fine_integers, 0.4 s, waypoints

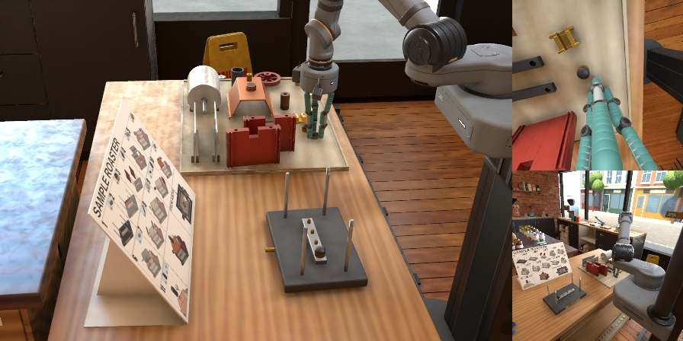R 401 -254 28, 0 1 -100, -87 -49 0, 21. Base. Camera 740 1237 877, -10 -83 -54, -99 11 2
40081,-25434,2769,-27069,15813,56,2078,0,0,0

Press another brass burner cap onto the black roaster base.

40156,-25134,4576,-27073,15808,54,1192,0,0,0
